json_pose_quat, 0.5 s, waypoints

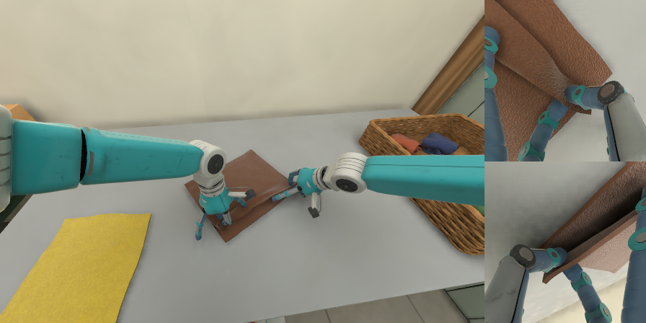R 476 -214 24, 49 29 -82, 70 43 57, 0, tips 0 -7 120, 84 0 118, 0 4 118, -75 0 122. L 383 19 26, -16 -9 -98, -84 -51 19, 0, tips 0 9 120, 76 0 121, 0 -5 118, -76 0 122. Base. Head -7 46. Camera 156 -10 490, 69 -8 -72, -12 -99 0
{"right": {"position": [0.476, -0.214, 0.024], "rotation": [0.148, 0.465, 0.834, 0.258], "gripper": 0.000, "thumb": [0.000, -0.007, 0.120], "index": [0.084, 0.000, 0.118], "middle": [0.000, 0.004, 0.118], "ring": [-0.075, 0.000, 0.122]}, "left": {"position": [0.383, 0.019, 0.026], "rotation": [0.080, 0.868, -0.487, -0.050], "gripper": 0.000, "thumb": [0.000, 0.009, 0.120], "index": [0.076, 0.000, 0.121], "middle": [0.000, -0.005, 0.118], "ring": [-0.076, 0.000, 0.122]}, "base": [0.000, 0.000, 0.000], "head": [-0.120, 0.801]}

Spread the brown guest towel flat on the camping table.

{"right": {"position": [0.473, -0.216, 0.018], "thumb": [0.000, 0.011, 0.107], "index": [0.085, 0.000, 0.118], "middle": [0.000, -0.019, 0.100], "ring": [-0.076, 0.000, 0.122]}, "left": {"position": [0.380, 0.018, 0.019], "rotation": [0.070, 0.869, -0.488, -0.045], "thumb": [0.000, -0.009, 0.107], "index": [0.076, 0.000, 0.122], "middle": [0.000, 0.018, 0.099], "ring": [-0.075, 0.000, 0.122]}, "head": [-0.119, 0.799]}
